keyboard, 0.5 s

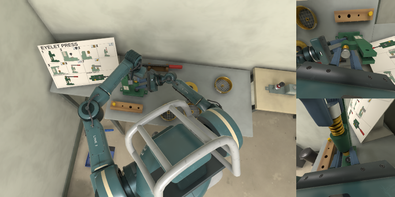R -52 1087 451, -89 45 -3, -4 0 100, 23. L -59 984 450, 0 100 -1, -92 0 40, 28. Base. Camera 1999, 1 95 32, 100 -1 0

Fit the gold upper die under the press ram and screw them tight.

R> z11 L> z15
